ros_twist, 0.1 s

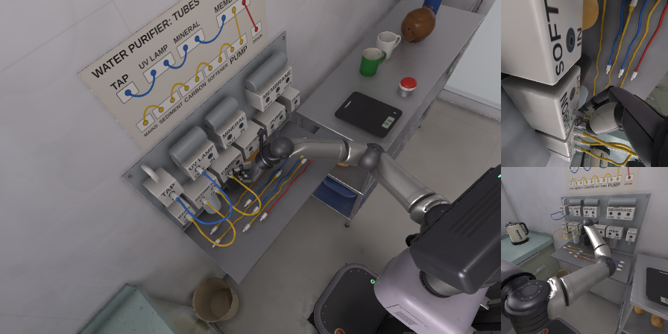R 647 46 1002, 67 74 0, -10 9 -99, 0, tips 8 32 103, 13 51 106, 5 37 53, -9 36 47. Base. Camera 211 270 1786, 43 -31 -85, -75 -65 -15

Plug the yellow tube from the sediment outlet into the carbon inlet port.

twist: {linear: {x: -0.006, y: 0.003, z: 0.003}, angular: {x: 0.00, y: 0.00, z: 0.00}}
gripper: {position: 0.000}
thumb: {thumb_x: 0.000, thumb_y: 0.000, thumb_z: 0.000}
index: {index_x: 0.000, index_y: 0.000, index_z: 0.000}
middle: {middle_x: 0.000, middle_y: 0.000, middle_z: 0.000}
ring: {ring_x: 0.000, ring_y: 0.000, ring_z: 0.000}
cmd_vel: {linear: {x: 0.000, y: 0.000}, angular: {z: 0.00}}
